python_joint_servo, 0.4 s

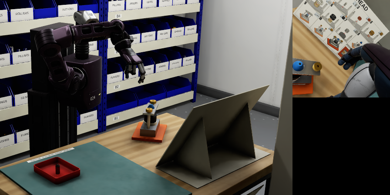R joints 170 47 -137 112 106 -80 65, 419 -229 240, 0 -1 -100, 95 -33 0, 60, tips 12 3 104, 20 75 105, 5 76 105, -8 34 55, -18 33 50. Torso joints 502. Base. Camera 1176 -1876 759, -37 87 -31, 91 40 4
arm.servo_j([2.971, 0.824, -2.386, 1.947, 1.855, -1.395, 1.137])
arm.gripper.move(0.060)
arm.move_thumb(0.012, 0.003, 0.104)
arm.move_index(0.020, 0.075, 0.105)
arm.move_middle(0.005, 0.076, 0.105)
arm.move_ring(-0.008, 0.034, 0.055)
arm.move_little(-0.018, 0.033, 0.050)
torso.move(0.502)
base.move(0.000, 0.000, 0.000)

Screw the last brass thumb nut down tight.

finish()
